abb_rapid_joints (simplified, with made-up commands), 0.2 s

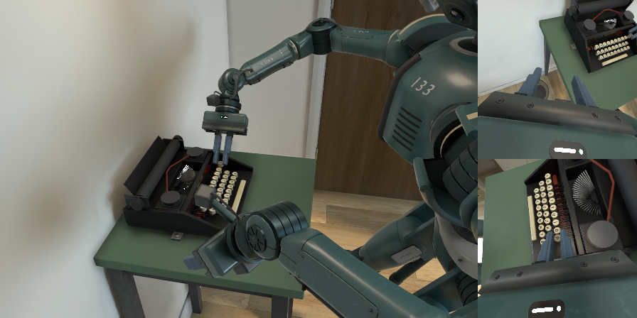R joints 84 40 -99 84 -54 50 -65, 519 -80 868, 0 69 -72, 100 0 1, 13. L joints 111 88 -117 129 -103 42 14, 444 282 944, 60 -36 -71, -53 -85 -1, 60. Torso joints 341. Base. Camera 282 700 1444, 19 -79 -58, -98 -22 -3
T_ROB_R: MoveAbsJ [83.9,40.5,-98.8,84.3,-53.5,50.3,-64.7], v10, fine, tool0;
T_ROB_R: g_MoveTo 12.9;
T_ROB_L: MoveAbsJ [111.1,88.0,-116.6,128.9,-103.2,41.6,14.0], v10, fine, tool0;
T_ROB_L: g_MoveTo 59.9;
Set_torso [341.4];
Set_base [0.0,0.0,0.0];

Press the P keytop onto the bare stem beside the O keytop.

T_ROB_R: MoveAbsJ [83.2,40.3,-98.8,83.8,-53.6,50.0,-65.3], v30, fine, tool0;
T_ROB_R: g_MoveTo 0.0;
Set_base [0.1,-0.2,0.0];
